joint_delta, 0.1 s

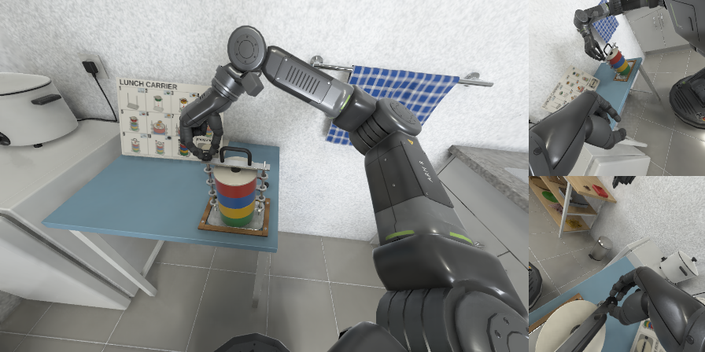R joints 113 44 -81 90 118 -75 -27, 506 -122 1036, 0 1 -100, 23 97 1, 12, tips 15 33 124, 24 60 125, 6 60 125, -10 40 66, -21 39 59. L joints 134 74 -90 95 132 -96 -40, 392 338 1102, 0 -1 -100, -25 97 -1, 5, tips 15 -32 124, 15 -62 126, 6 -43 74, -10 -40 66, -22 -39 59. Torso joints 192. Base. Head -31 35. Camera 143 -44 1282, 61 -43 -67, -52 -85 8

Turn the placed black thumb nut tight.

R610536370620372615850501t500500500i500500500m501501501r500500500l499500499 L500498500497500499499501t500500500i500500500m500500500r500500501l500501500 B500500500
